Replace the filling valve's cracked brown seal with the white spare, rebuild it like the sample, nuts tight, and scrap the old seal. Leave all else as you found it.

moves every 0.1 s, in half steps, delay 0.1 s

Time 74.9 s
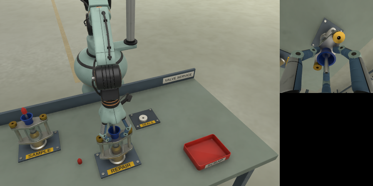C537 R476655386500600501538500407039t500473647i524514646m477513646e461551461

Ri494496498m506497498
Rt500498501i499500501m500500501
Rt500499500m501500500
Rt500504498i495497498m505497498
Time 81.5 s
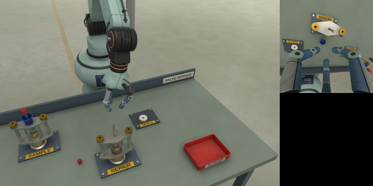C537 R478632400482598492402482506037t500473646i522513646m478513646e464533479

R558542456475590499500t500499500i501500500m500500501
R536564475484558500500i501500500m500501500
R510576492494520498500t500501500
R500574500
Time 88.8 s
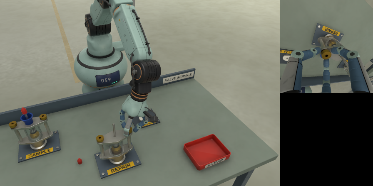C537 R490655391475596490404474488033t500475646i521512646m479512646e475550466

R500500500473612486500
R500500500477604485500t500505501i497498501m503498501
R500500500487566488500t500505500m504498500
R500500500498522493500t500506500i495497500m505497500
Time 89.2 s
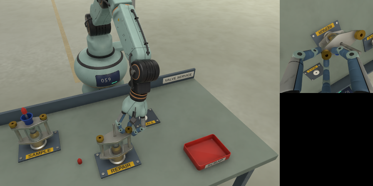C537 R490655391478597491423488563029t500477647i520511647m480511647e474550466

R500500500501498496500i495497500m501500500
R500500500502486499500t500504498i495498497m505497497
R500500500509452505500t500507496i492495495m509494495
R500500500518416509500i492495495m510494495
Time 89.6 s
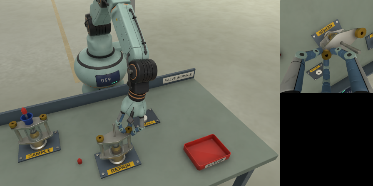C537 R490655391480598492420489559025t500480647i517510647m482510647e473550466

R500498500522394510500t500507497
R500498500522390510500t500508497i491494496m511495495
R500498500524386511500t500509497i491493495m512494494
R500498500524386513500t500510496i490492494m514493493
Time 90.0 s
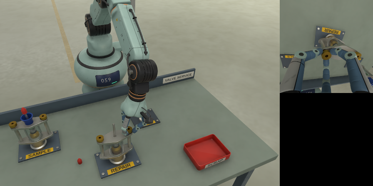C537 R490655391480598492404479483024t500480646i516510646m482510647e473550466

R498498499524386513500
R498498499524384511500i491492495
R498498499524388511500
R498498499524386511500
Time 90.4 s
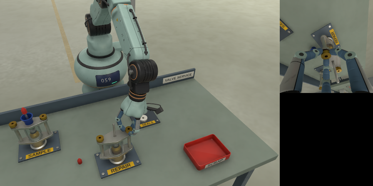C537 R490655391480598492452483414023t500480646i515509645m482510647e473550466

R498500499524386513500
R498500499524384513500i492494497
R498500499524386513500
R498500499524386513500
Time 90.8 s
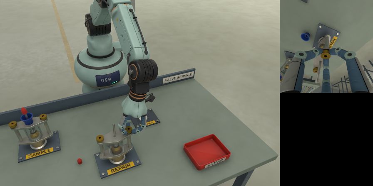C537 R490654391480598492535499406023t500479647i515508645m482509647e473550466

R498500499524386513500
R498500499524386511500
R498500499524386511500
R499500498522386512500t500512495i492495497m512493494
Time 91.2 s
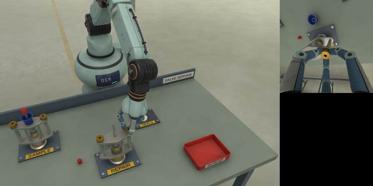C537 R490654391481598492593516466023t500479647i516508645m483509646e473550466

R499500498522386512500
R499500498524386513500
R499500498524384513500
R499502498522388512500m510493495
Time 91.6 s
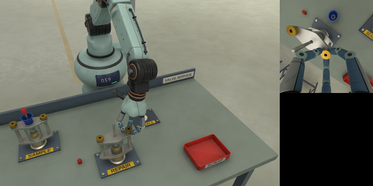C537 R490654391480598492584521551023t500479647i517509646m484509645e473550466

R498502499522388512500i490494495
R498502499522386512500
R499502498524386513500i489493495m509492496
R499502498522392512500
